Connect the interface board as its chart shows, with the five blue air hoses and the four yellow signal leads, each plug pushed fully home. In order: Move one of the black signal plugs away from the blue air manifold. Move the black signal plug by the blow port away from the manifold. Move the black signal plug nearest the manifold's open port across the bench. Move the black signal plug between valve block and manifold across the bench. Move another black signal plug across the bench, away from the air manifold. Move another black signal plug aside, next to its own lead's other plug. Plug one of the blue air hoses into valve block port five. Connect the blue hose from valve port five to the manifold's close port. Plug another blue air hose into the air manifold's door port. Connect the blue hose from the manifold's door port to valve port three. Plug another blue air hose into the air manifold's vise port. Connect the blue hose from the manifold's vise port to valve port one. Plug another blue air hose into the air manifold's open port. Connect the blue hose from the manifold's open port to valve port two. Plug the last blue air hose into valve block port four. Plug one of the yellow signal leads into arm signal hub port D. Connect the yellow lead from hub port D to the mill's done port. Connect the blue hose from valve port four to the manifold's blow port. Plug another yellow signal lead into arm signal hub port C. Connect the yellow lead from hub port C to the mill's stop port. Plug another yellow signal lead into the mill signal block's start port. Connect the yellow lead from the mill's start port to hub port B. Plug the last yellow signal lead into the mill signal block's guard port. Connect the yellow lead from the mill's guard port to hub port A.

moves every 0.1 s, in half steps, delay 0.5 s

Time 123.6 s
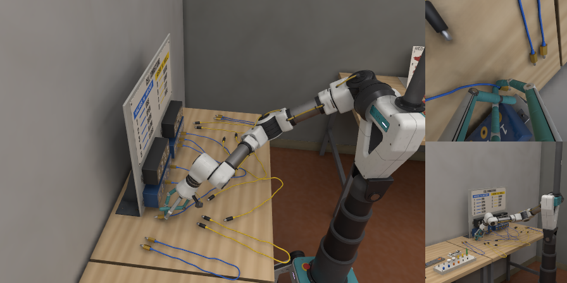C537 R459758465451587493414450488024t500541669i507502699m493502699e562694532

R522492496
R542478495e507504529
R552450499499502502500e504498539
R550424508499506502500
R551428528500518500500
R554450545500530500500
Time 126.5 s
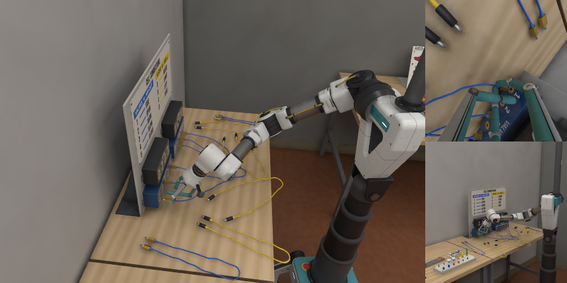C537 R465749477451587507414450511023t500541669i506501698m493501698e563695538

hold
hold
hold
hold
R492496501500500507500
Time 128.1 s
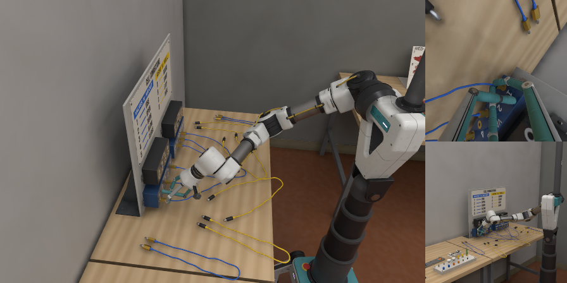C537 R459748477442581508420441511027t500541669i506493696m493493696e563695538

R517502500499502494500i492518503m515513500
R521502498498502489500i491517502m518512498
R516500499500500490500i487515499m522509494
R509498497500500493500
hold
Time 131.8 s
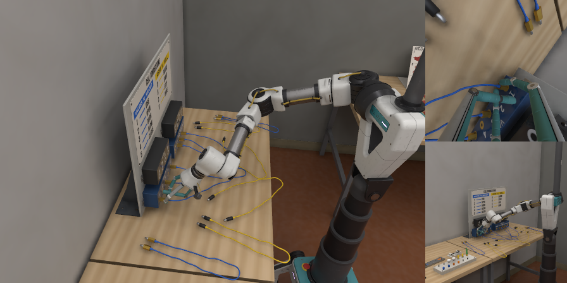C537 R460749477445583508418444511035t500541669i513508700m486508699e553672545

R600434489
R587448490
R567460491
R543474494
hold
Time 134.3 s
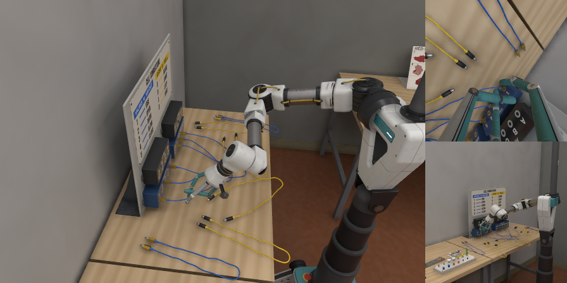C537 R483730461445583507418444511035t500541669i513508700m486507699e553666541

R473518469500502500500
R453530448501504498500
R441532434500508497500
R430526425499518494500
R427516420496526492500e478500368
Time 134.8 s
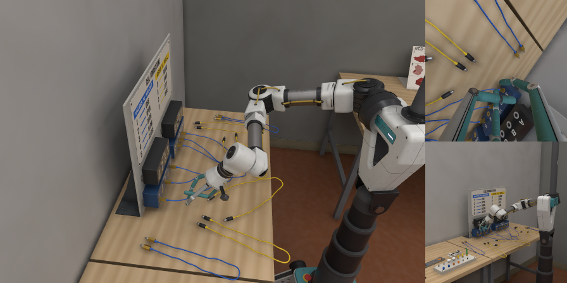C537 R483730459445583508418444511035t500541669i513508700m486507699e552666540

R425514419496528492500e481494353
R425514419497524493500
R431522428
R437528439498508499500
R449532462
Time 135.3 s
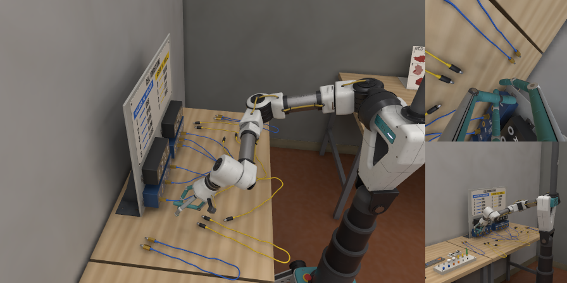C537 R474735451447584510417446515035t500541669i513508700m486507699e549669527

R462534481
R479524495
R491514499
hold
hold
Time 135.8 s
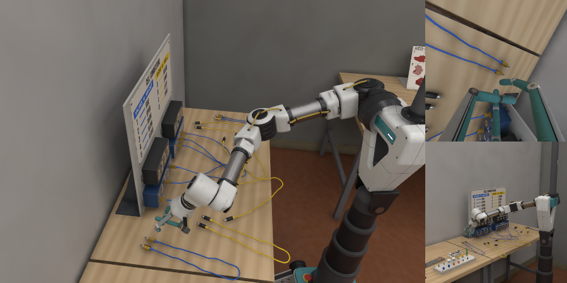C537 R458741435453587517418450528035t500541669i513508700m486508699e548668498

hold
R503518500
R502538501
R502558501
R502564501
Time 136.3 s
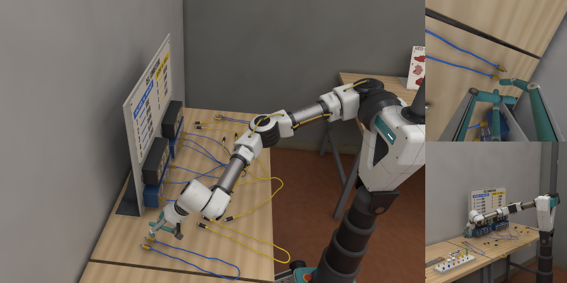C537 R454745434453587516418450528035t500541669i513508700m486508699e549670490

R503556500
R503542500
R504526498
hold
hold
hold
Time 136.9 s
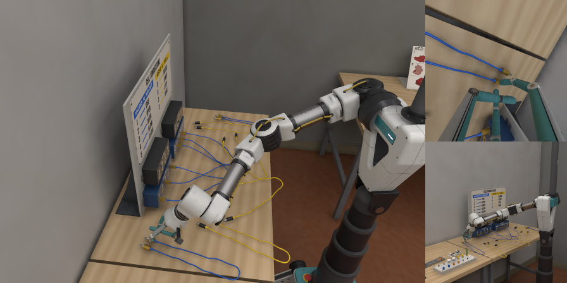C537 R454753434453587516418450528035t500541669i513508700m486507699e551674488

hold
hold
Re497492493
hold
hold
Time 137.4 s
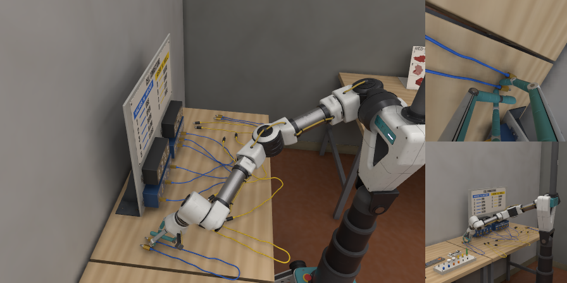C537 R454759434453587516418450528035t500541669i513508700m486507699e553677486

hold
hold
R503498502
R501498506
hold
hold
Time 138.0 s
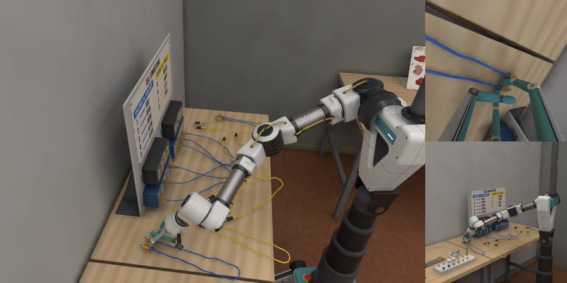C537 R454759434453587516418450528035t500541669i513508700m486508699e552676486

hold
hold
hold
Ri487492497m513493497
hold
Ri484491495m511494497
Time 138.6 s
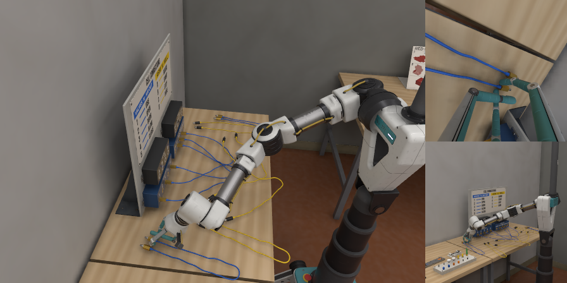C537 R454759435453587516418450528035t500541669i513508700m486507699e552676486

Ri480489492m514493495
Ri477489489m521492492
Ri476490488m524493490
Ri474493488m527496489
Ri473496488m529499488
Ri471498488m531502488
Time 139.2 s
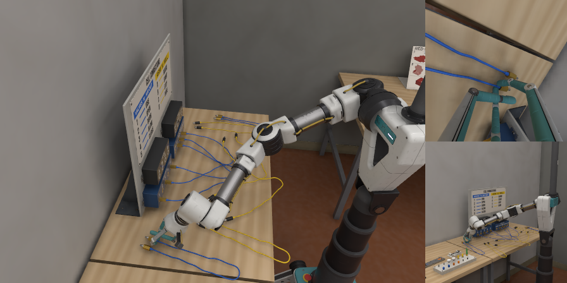C537 R454758435452586516418450528025t500541669i508503699m492503699e552675487

hold
hold
hold
hold
hold
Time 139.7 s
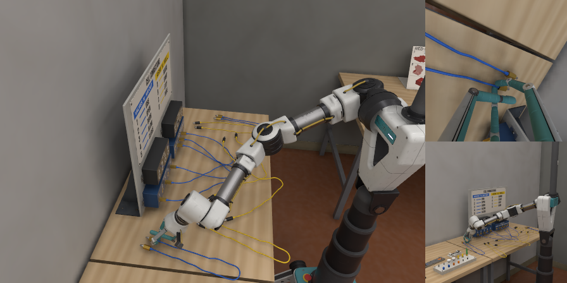C537 R454758435452586516418450528023t500541669i506500698m492500698e552675487

hold
hold
hold
hold
hold
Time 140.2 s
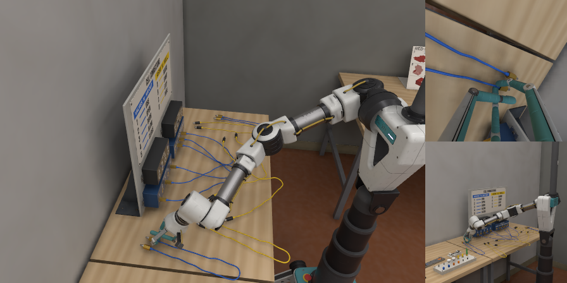C537 R454758435452587516418450528024t500541669i506502698m493502698e552675487

hold
R513474499
R525446503500498500500
R536410511500496500500
R543386522500494500500
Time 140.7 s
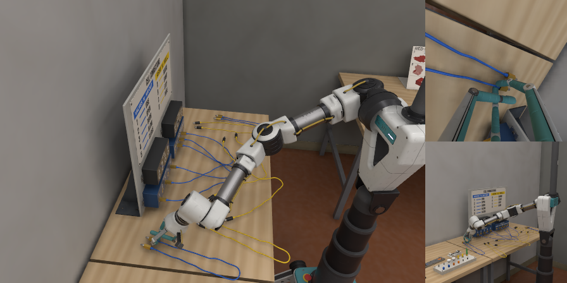C537 R454758435453587516418450528024t500541669i506502698m493502698e552675487

R540370537500494500500e473446598
R533362547501492498500e477438596
R527360555501492498500e483434595
R527362560e488436587
R525362562501494498500e492434582
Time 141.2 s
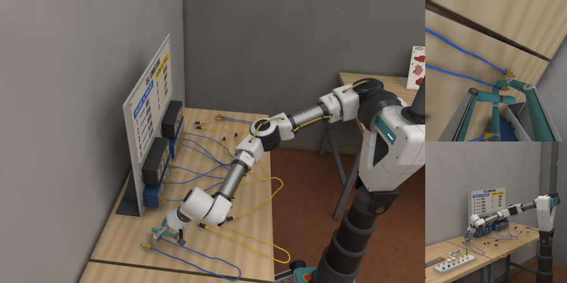C537 R456754435452586516418450528024t500541669i507502698m493502698e550673493

R526364564501494498500
R527376577501492498500
R530396594501492498500
R531426617501492498500
R533452630501492498500e537482628
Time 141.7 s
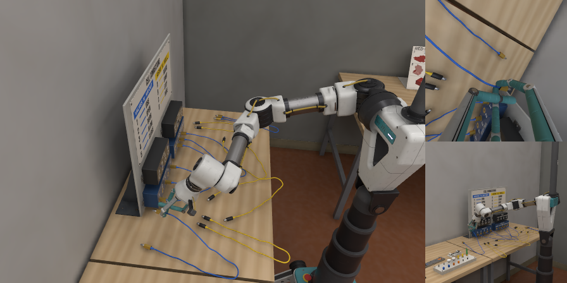C537 R463727444451586513417450524024t500541669i507502699m493502698e546662513

R534472640e551486637
R534480643500492500500
R533482645500492500500
R533484645502492501500
R533492645503492500500e580494616
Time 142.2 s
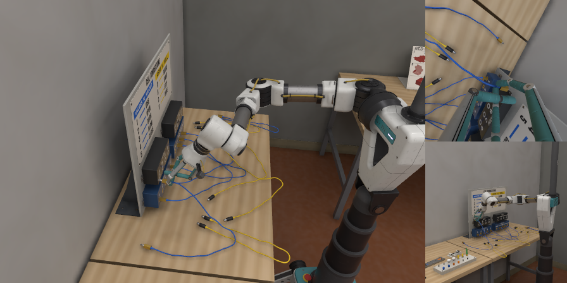C537 R468704461451587510416450519024t500541669i507502699m493503698e547652533

R533502642501492498500e586492611
R532524637
R529548630501494498500
R527568626
R525578622500496500500
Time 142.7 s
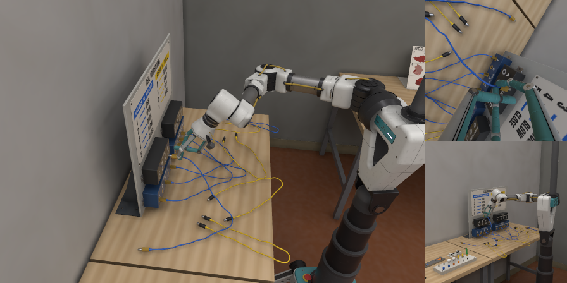C537 R473700486450586508415450515024t500541669i507502699m493503698e559651560

R526582620500496500500
R527582619500496500500
R527586616500496500500
R524592609502496501500e577504544
R518606593e559506531
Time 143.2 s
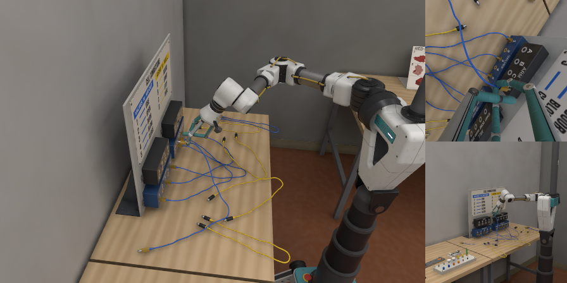C537 R479705517450587506414450510024t500541669i507502699m493503698e577652580

R510618573
R496620551
R481608538
R465580522
R459552513
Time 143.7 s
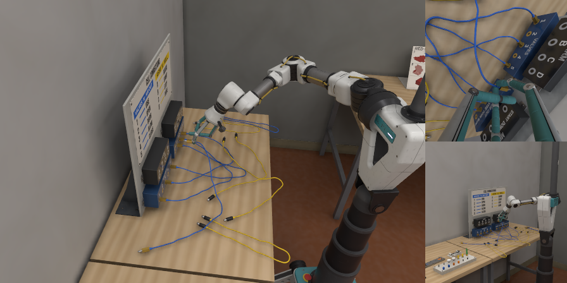C537 R484723541450587504414450508024t500541669i507502699m493503698e594654592

R468526504
hold
hold
R501496498
hold
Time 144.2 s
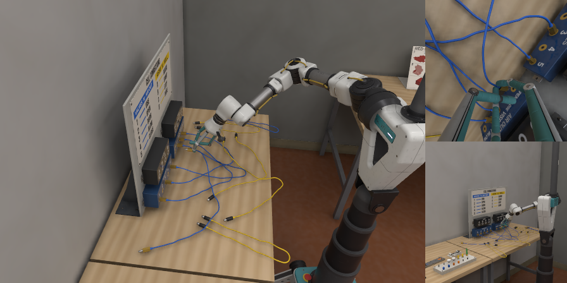C537 R482745552450587504414450507024t500541669i507502699m493503698e596659592

hold
hold
hold
hold
hold
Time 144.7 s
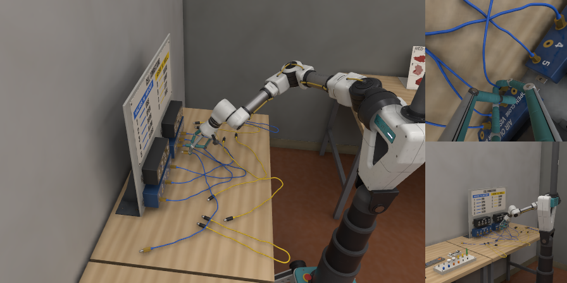C537 R478749553450587505414450507024t500541669i507502699m493503698e593661590

R501496496
hold
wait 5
R493498500500502500500
R484500501500504500500
R478500504
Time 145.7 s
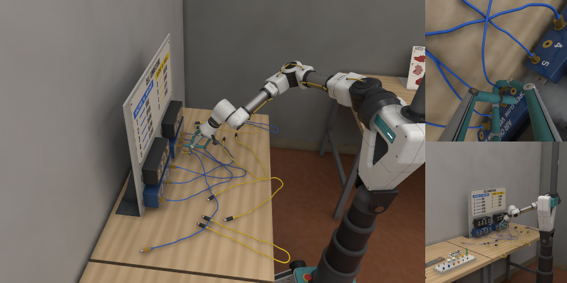C537 R478749553450587505414450507024t500541669i507502699m493503698e593661590

R478500504500504500500
R483498503
R487496501
R488496499
R490496500
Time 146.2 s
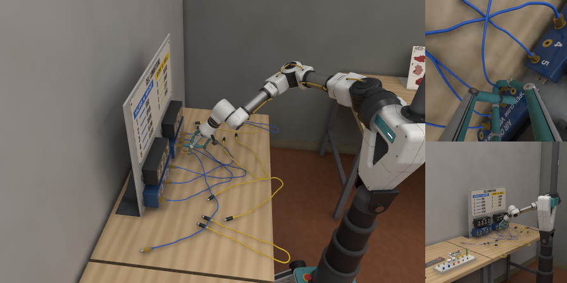C537 R477749553450587505414450508024t500541669i507502699m493503698e592662589

R490496500
R490496500
R491496499
R491496499
R491496499
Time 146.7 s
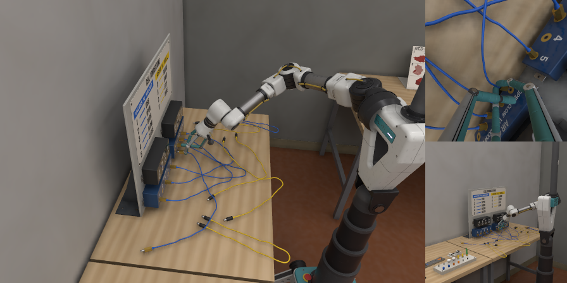C537 R473749554450587505414450509024t500541669i507502699m493503698e589663587

hold
hold
hold
R491496499501502508500
R486494500502502514500
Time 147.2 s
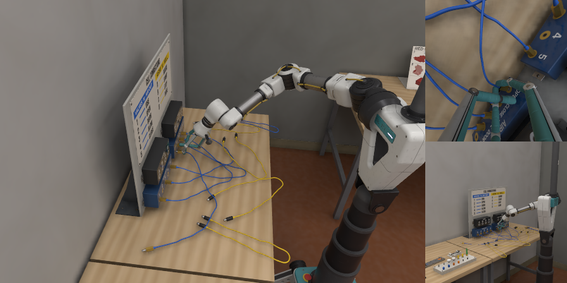C537 R471749554450587506414450509024t500541669i507501698m493502698e588663586

R483496500502500518500
R482496502502500518500
R477494501502500518500
R474492499501500516500
R471490499
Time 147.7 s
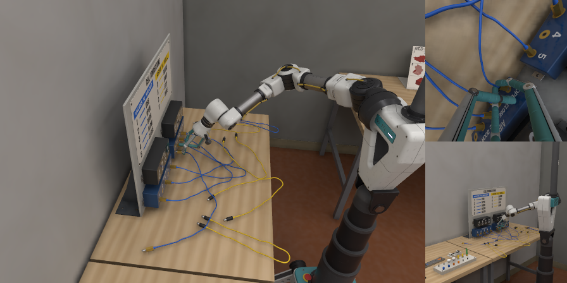C537 R470749554450586506414450509023t500541669i507500698m493501698e588663586

R468490500i490508499m508507500
R470490501i485514499m513514500
R480492501i483512498m514514500
R494494498501500506500i483512498m515513501
R506498499499500504500i481511497m517512500e507492507
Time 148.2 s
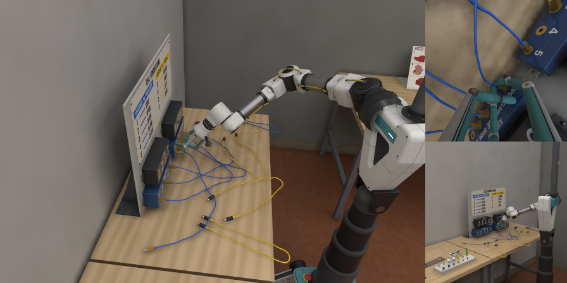C537 R467749555441581507420441509026t500541669i508494697m494495696e590666587

R517500497500500497500i480510496e509488508
R522502496498500489500
R518500495
R512498496499500492500
R508498496i490499495m508498494
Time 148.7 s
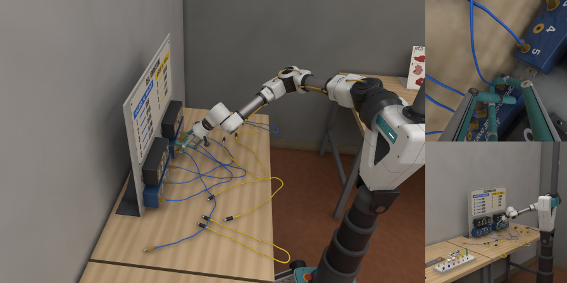C537 R466748555440580507421440509029t500541669i508491696m493491696e589666586

Ri485497493m510498494
Ri482496491m512497493
Ri477494490m518495491
Ri496503495m501503496
R506496499i503506497m495506497
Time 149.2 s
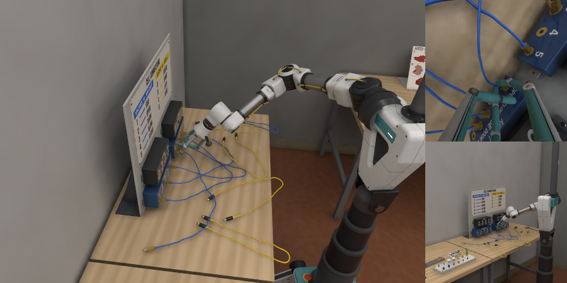C537 R468749554443582507418443510024t500541669i508502700m493502700e589664587

Ri509508498m491509498
Ri515508502m488508502
Ri508502503m496501503
Ri500497503m502496503
Ri495496502m506495502
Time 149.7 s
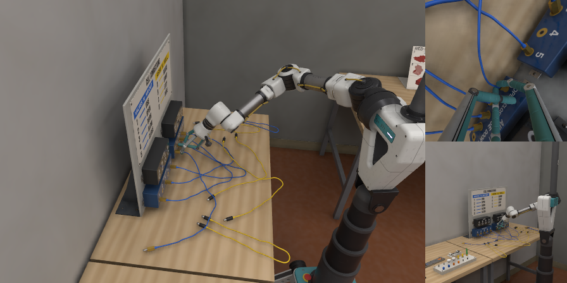C537 R468749554444583506418444510025t500541669i507503698m491504698e589664587

Ri496497501
hold
hold
Ri499500500
hold
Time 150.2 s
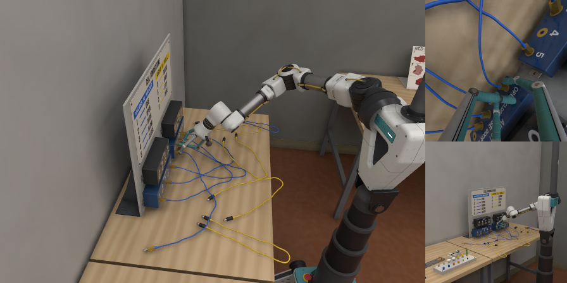C537 R469749554444583506418444510042t500541669i518511698m483510698e589664587

hold
R515474493
R527452482
R534432451500494500500
R531430417501490498500
R518444383501484498500
R506460365501482498500e456502472
R497476354501482498500e443506460
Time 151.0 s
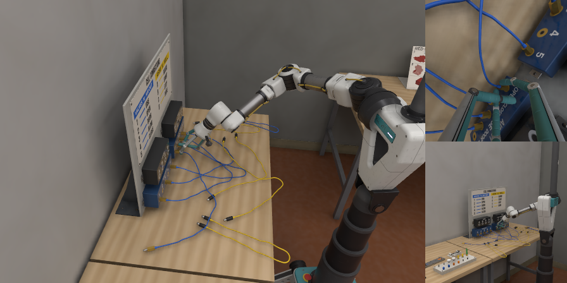C537 R469749554444583506418444510035t500541669i513508699m486508700e590664587

R491486352500482497500e435512450
R487492350501480496500e433520442
R486496352500480497500e432520436
R486496352501480498500e433518432
R486498352501480498500e434514427
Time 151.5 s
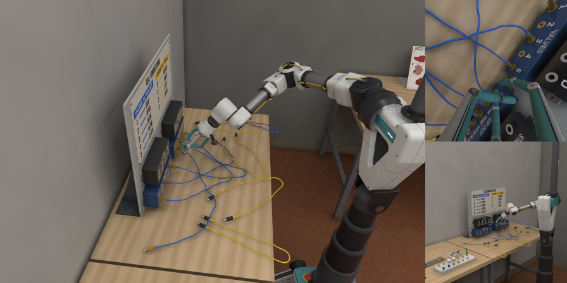C537 R474738538445583503417444504035t500541669i513508699m486508700e588661587

R486496352501480498500
R485496350500480497500
R485496353500480497500
R486496352500480497500e441508410
R486498352501480498500e443504404
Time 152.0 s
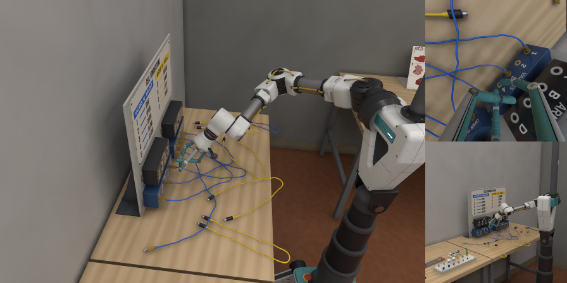C537 R471736509446584496416446493035t500541669i513508699m486508700e575664575

R486498352501480498500e446502399
R484496352501480498500e451502395
R484496352500480497500e456502391
R477502355500482497500e461502385
R469508359498482499500e465502378
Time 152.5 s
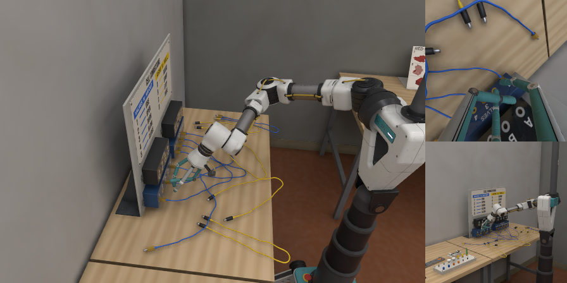C537 R468736479449585489417448481035t500541669i513508699m486508700e562667558

R459518374500484500500
R455528393500486500500
R455536428
R464540460
R478530487
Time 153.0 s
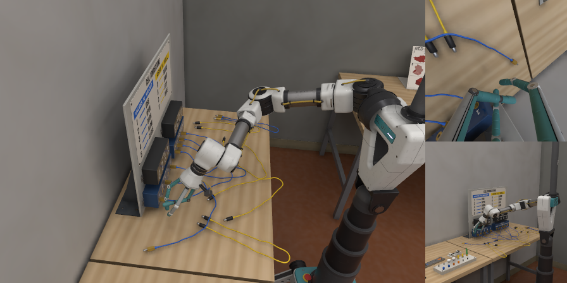C537 R464737449453586483419450470035t500541669i513508699m486508700e551667537

R490514498
R497502500
hold
hold
hold
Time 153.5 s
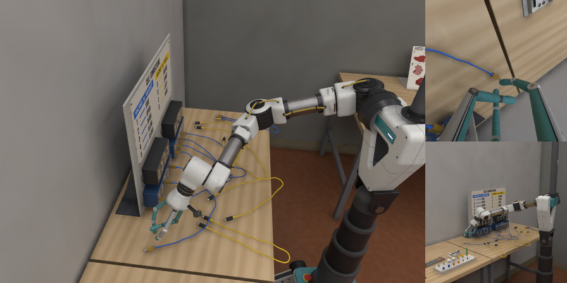C537 R456743430455587479421451463035t500541669i513508699m486508700e548669515

hold
R505518496500506500500
R507538493500514500500
R510560492500520500500
R510564492500522500500
R509556494e509528472
R505544496
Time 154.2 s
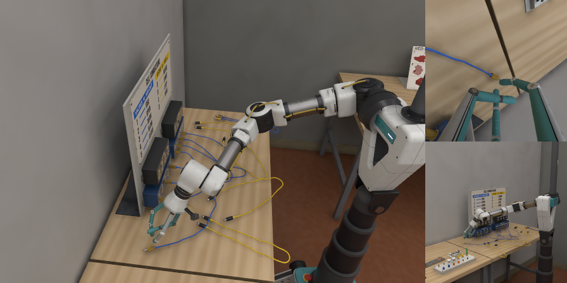C537 R454745429455587478422450463035t500541669i513508699m486508700e548670513

R504524498
hold
R503502500
hold
hold
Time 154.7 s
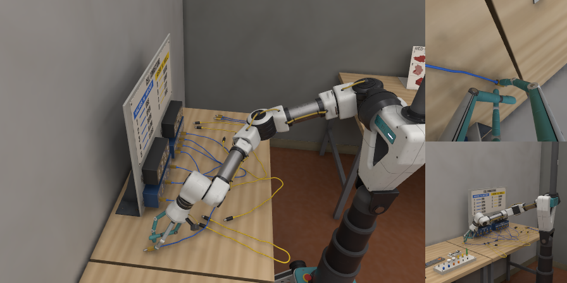C537 R455754429453587483418450471035t500541669i513508699m486508700e550676508

hold
Ri487492497m511494498
Rm513493497
Rm511494497
Ri488495496m514493495
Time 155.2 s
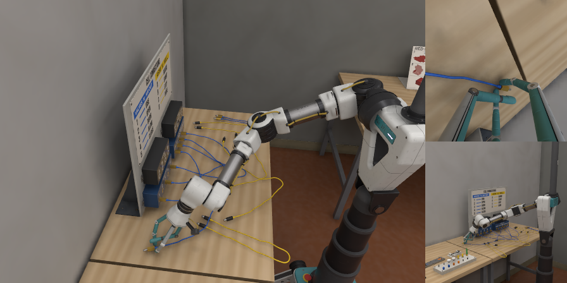C537 R455759429453587484418450473035t500541669i513508699m486508700e550677507

Ri481493493m521492491
Ri476492490m525491489
Ri474494488m526494488
Ri472497488m528496488
Ri471499488m529499488
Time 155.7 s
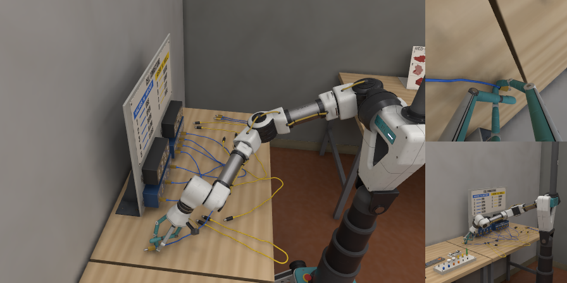C537 R455758429453587484418450473025t500541669i507502699m492503699e550677507

hold
hold
hold
R507474500500504500500
R514448505500506500500
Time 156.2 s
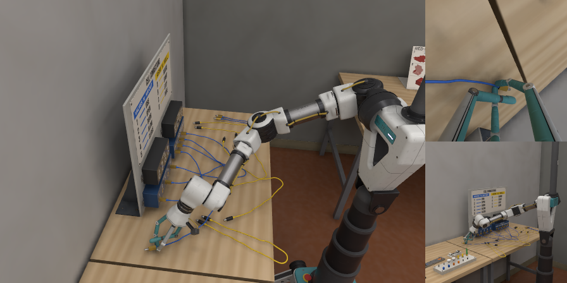C537 R455758429453587484418450473023t500541669i506500698m493501698e550677507

R521410512502508501500
R528388519502510501500e486452551
R529372528500512500500
R528368534500516500500
R526366540500518500500
R525366544501518498500e491438548
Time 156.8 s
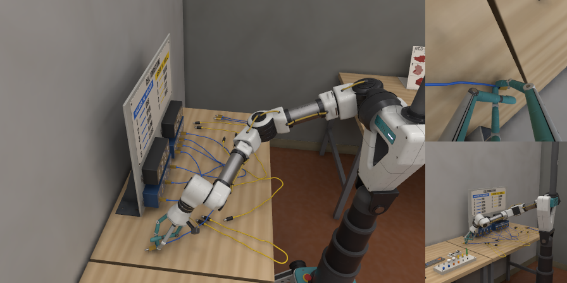C537 R456756429453587485417450474023t500541669i506501698m493502698e550676509

R525364544501518498500
R526366547501518498500
R530376558501518498500
R538394575501520498500
R545426597500520500500e516468582
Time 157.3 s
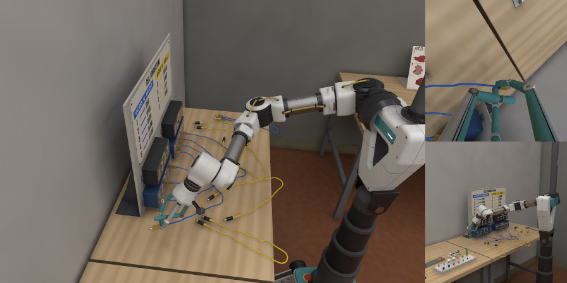C537 R460732435451586489416449481023t500541669i506501698m493502698e547667520

R550454613500522500500
R554478623501522498500
R554492625501522498500
R550514620501522498500
R546538610503520500500e549520590
